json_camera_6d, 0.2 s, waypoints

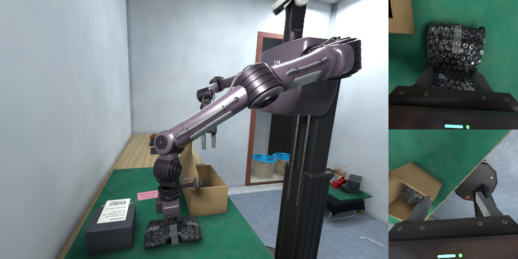R 79 92 936, 3 100 -4, 57 1 82, 92. L -63 318 551, 7 98 20, 15 18 -97, 69. Base. Camera 442, 3 -98 -18
{"right": {"position": [0.079, 0.092, 0.936], "rotation": [-0.821, 0.051, 0.568, 0.570, 0.015, 0.822], "gripper": 0.092}, "left": {"position": [-0.063, 0.318, 0.551], "rotation": [0.986, -0.100, 0.137, 0.154, 0.185, -0.971], "gripper": 0.069}, "base": [0.000, 0.000, 0.000]}

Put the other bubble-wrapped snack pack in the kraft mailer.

{"right": {"position": [0.079, 0.091, 0.936], "rotation": [-0.821, 0.051, 0.568, 0.570, 0.015, 0.822], "gripper": 0.092}, "left": {"position": [-0.061, 0.304, 0.544], "rotation": [0.982, -0.105, 0.158, 0.175, 0.188, -0.966], "gripper": 0.068}, "base": [0.000, 0.000, 0.000]}
